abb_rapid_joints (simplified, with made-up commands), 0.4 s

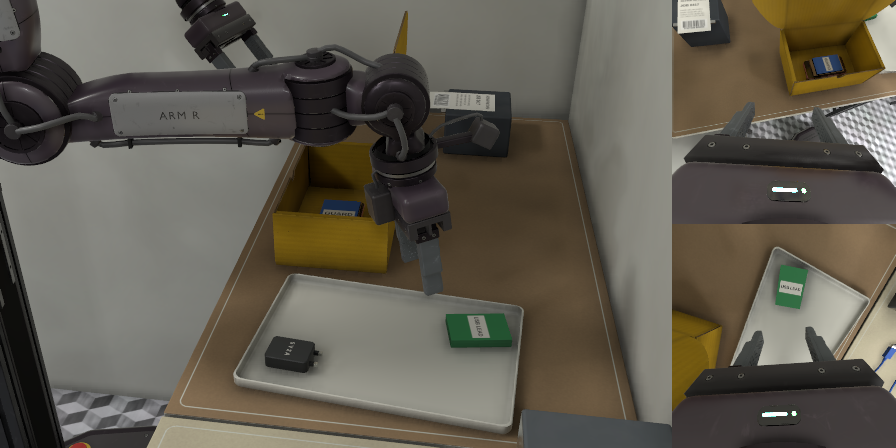R joints 2 -1 3 93 5 -85 -19, 495 -247 100, 17 1 -99, 18 -98 3, 61. L joints -44 -4 24 129 -56 -34 8, 322 211 158, 58 -33 -74, -50 -87 0, 83. Torso joints 945. Base. Camera 336 -977 593, 7 86 -51, 100 -9 -1
T_ROB_R: MoveAbsJ [1.5,-1.3,3.5,93.3,5.4,-84.8,-19.3], v10, fine, tool0;
T_ROB_R: g_MoveTo 60.7;
T_ROB_L: MoveAbsJ [-43.7,-3.6,24.5,128.6,-55.8,-34.5,7.9], v10, fine, tool0;
T_ROB_L: g_MoveTo 83.0;
Set_torso [945.4];
Set_base [0.0,0.0,0.0];

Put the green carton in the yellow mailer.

T_ROB_R: MoveAbsJ [15.6,-0.4,2.0,75.6,11.7,-83.6,-10.4], v200, fine, tool0;
T_ROB_L: MoveAbsJ [-43.9,-3.7,24.5,128.7,-55.8,-34.3,7.8], v10, fine, tool0;
Set_base [0.1,0.2,0.0];
